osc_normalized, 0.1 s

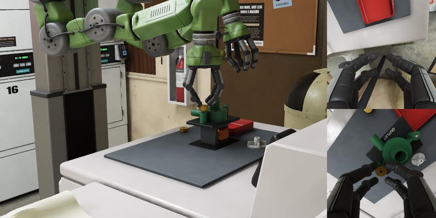R 573 -57 139, 0 0 -100, 68 73 0, 13, tips 18 -14 146, 18 15 147, -18 14 147, -18 -15 147. L 487 282 189, 30 6 -95, -92 27 -27, 16, tips 18 16 147, 18 -16 147, -18 -16 147, -18 16 147. Base. Camera 1282 -985 378, -66 72 -22, 74 68 -2

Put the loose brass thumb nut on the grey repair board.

[-0.001, -0.006, -0.014, -0.001, 0.001, -0.324, 0.79, 0.000, 0.000, 0.000, 0.000, 0.000, 0.000, 0.000, 0.000, 0.000, 0.000, 0.000, 0.000, 0.000, 0.000, 0.000, 0.000, 0.000, 0.000, 0.74, 0.000, 0.000, 0.000, 0.000, 0.000, 0.000, 0.000, 0.000, 0.000, 0.000, 0.000, 0.000, 0.000, 0.000, 0.000]
